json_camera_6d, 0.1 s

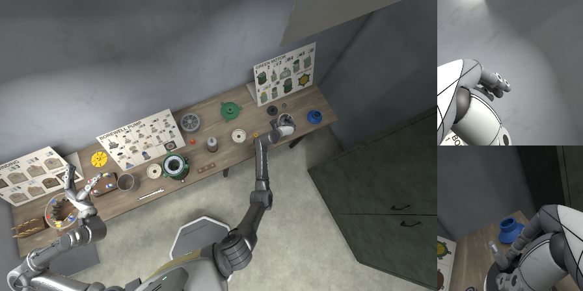R 416 -159 1400, 15 -62 77, 98 17 -5, 9, tips 16 32 134, 17 66 135, 7 48 70, -11 46 62. L -524 102 896, 25 -95 20, 97 24 -9, 104, tips 9 10 133, 25 -112 135, 7 -113 135, -11 -113 131. Base. Camera 1436, -1 -28 -96
{"right": {"position": [0.416, -0.159, 1.400], "rotation": [0.095, -0.769, -0.632, 0.985, 0.166, -0.055], "gripper": 0.009, "thumb": [0.016, 0.032, 0.134], "index": [0.017, 0.066, 0.135], "middle": [0.007, 0.048, 0.070], "ring": [-0.011, 0.046, 0.062]}, "left": {"position": [-0.524, 0.102, 0.896], "rotation": [-0.041, -0.217, -0.975, 0.967, 0.236, -0.093], "gripper": 0.104, "thumb": [0.009, 0.010, 0.133], "index": [0.025, -0.112, 0.135], "middle": [0.007, -0.113, 0.135], "ring": [-0.011, -0.113, 0.131]}, "base": [0.000, 0.000, 0.000]}

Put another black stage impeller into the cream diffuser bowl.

{"right": {"position": [0.417, -0.158, 1.405], "rotation": [0.094, -0.769, -0.632, 0.985, 0.166, -0.055], "gripper": 0.000, "thumb": [0.017, 0.039, 0.132], "index": [0.018, 0.059, 0.133], "middle": [0.007, 0.049, 0.070], "ring": [-0.011, 0.046, 0.061]}, "left": {"position": [-0.524, 0.102, 0.896], "rotation": [-0.041, -0.215, -0.976, 0.967, 0.236, -0.093], "gripper": 0.104, "thumb": [0.009, 0.010, 0.133], "index": [0.025, -0.112, 0.135], "middle": [0.007, -0.113, 0.135], "ring": [-0.011, -0.113, 0.131]}, "base": [0.000, 0.000, 0.000]}
